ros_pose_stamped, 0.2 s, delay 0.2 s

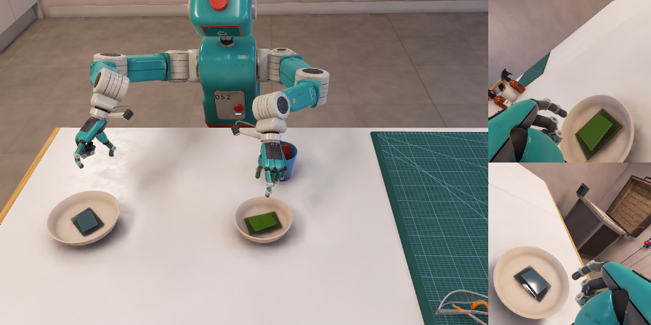R 515 -250 917, 28 11 -95, 72 -68 13, 40, tips 10 -3 76, 10 65 77, 4 29 49, -7 27 43, -14 25 39. L 553 102 884, 21 -22 -95, -95 -30 -14, 40, tips 11 3 76, 10 -65 77, 4 -29 48, -6 -27 42, -14 -26 38. Camera 1207 111 1501, -76 -5 -65, -4 100 -3
right_pose: {position: {x: 0.5148, y: -0.2497, z: 0.9172}, orientation: {x: 0.905, y: 0.397, z: 0.154, w: 0.005}}
right_gripper: {position: 0.0397}
right_thumb: {thumb_x: 0.0104, thumb_y: -0.0030, thumb_z: 0.0762}
right_index: {index_x: 0.0099, index_y: 0.0646, index_z: 0.0772}
right_middle: {middle_x: 0.0040, middle_y: 0.0286, middle_z: 0.0490}
right_ring: {ring_x: -0.0067, ring_y: 0.0270, ring_z: 0.0431}
right_little: {little_x: -0.0144, little_y: 0.0255, little_z: 0.0388}
left_pose: {position: {x: 0.5530, y: 0.1016, z: 0.8841}, orientation: {x: 0.790, y: -0.593, z: 0.152, w: 0.026}}
left_gripper: {position: 0.0398}
left_thumb: {thumb_x: 0.0107, thumb_y: 0.0028, thumb_z: 0.0764}
left_index: {index_x: 0.0095, index_y: -0.0648, index_z: 0.0770}
left_middle: {middle_x: 0.0042, middle_y: -0.0291, middle_z: 0.0484}
left_ring: {ring_x: -0.0061, ring_y: -0.0265, ring_z: 0.0422}
left_little: {little_x: -0.0139, little_y: -0.0260, little_z: 0.0385}

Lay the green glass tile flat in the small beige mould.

right_pose: {position: {x: 0.5148, y: -0.2495, z: 0.9172}, orientation: {x: 0.905, y: 0.397, z: 0.153, w: 0.006}}
right_thumb: {thumb_x: 0.0104, thumb_y: -0.0031, thumb_z: 0.0762}
right_index: {index_x: 0.0100, index_y: 0.0647, index_z: 0.0764}
right_middle: {middle_x: 0.0041, middle_y: 0.0286, middle_z: 0.0485}
right_ring: {ring_x: -0.0067, ring_y: 0.0271, ring_z: 0.0424}
right_little: {little_x: -0.0141, little_y: 0.0253, little_z: 0.0383}
left_pose: {position: {x: 0.5137, y: 0.1065, z: 0.9200}, orientation: {x: 0.793, y: -0.591, z: 0.138, w: 0.044}}
left_gripper: {position: 0.0397}
left_thumb: {thumb_x: 0.0103, thumb_y: 0.0029, thumb_z: 0.0762}
left_index: {index_x: 0.0096, index_y: -0.0648, index_z: 0.0772}
left_middle: {middle_x: 0.0042, middle_y: -0.0293, middle_z: 0.0478}
left_ring: {ring_x: -0.0062, ring_y: -0.0260, ring_z: 0.0427}
left_little: {little_x: -0.0137, little_y: -0.0261, little_z: 0.0387}
